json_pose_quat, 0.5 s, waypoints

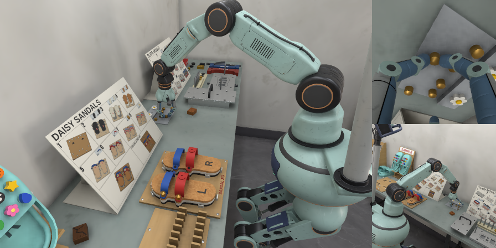R 546 -212 12, 5 -6 -100, 100 1 5, 78, tips 0 -14 148, 12 9 147, -96 56 128. Base. Camera 201 724 587, 21 -81 -54, -97 -24 -1
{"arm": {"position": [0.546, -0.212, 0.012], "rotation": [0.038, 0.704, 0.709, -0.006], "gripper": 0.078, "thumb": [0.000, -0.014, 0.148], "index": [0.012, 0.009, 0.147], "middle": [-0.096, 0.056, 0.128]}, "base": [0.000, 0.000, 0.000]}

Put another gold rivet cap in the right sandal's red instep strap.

{"arm": {"position": [0.545, -0.211, 0.021], "gripper": 0.065, "thumb": [0.000, -0.009, 0.146], "index": [0.013, -0.002, 0.144], "middle": [-0.097, 0.057, 0.126]}}
